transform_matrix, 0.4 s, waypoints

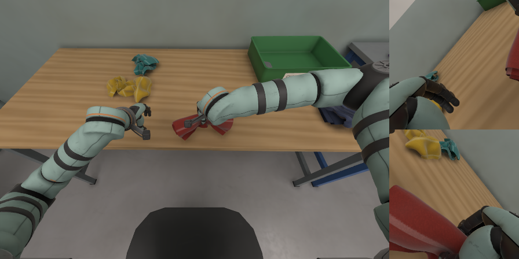R 479 -27 94, 0 0 -100, 98 18 0, 6, tips 13 27 104, 17 46 105, 3 46 104. L 462 174 107, 17 -1 -98, -98 9 -17, 44, tips 13 -11 104, 18 -68 105, 3 -68 106. Base. Head 0 48. Camera 148 1 532, 55 0 -84, 0 -100 0
right matrix: -0.181 0.983 0.001 0.479 0.983 0.181 0.002 -0.027 0.002 0.002 -1.000 0.094; gripper: 0.006; thumb: 0.013 0.027 0.104; index: 0.017 0.046 0.105; middle: 0.003 0.046 0.104
left matrix: -0.092 -0.980 0.174 0.462 -0.996 0.091 -0.013 0.174 -0.003 -0.175 -0.985 0.107; gripper: 0.044; thumb: 0.013 -0.011 0.104; index: 0.018 -0.068 0.105; middle: 0.003 -0.068 0.106
base: 0.000 0.000 0.000
head: -0.001 0.839

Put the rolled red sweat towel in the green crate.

right matrix: -0.567 0.821 0.063 0.515 0.824 0.565 0.046 -0.144 0.003 0.078 -0.997 0.174; gripper: 0.000; thumb: 0.013 0.032 0.102; index: 0.017 0.042 0.104; middle: 0.003 0.045 0.104
left middle: 0.004 -0.067 0.106
head: -0.002 0.839
